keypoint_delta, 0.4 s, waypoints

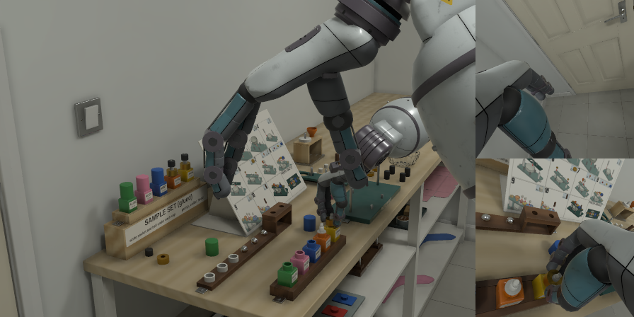R 234 647 1447, -2 100 -2, -40 1 91, 22, tips 20 38 153, 33 80 155, 8 79 154. L 49 215 595, 0 100 0, 100 0 -3, 119, tips 21 14 152, 30 -130 154, 6 -130 154. Base. Camera 733, -1 31 95, 100 3 0

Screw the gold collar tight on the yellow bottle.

R498499497492501517515500494t503521493i498488497m500491497 L500500500501500499501500500 B500500500
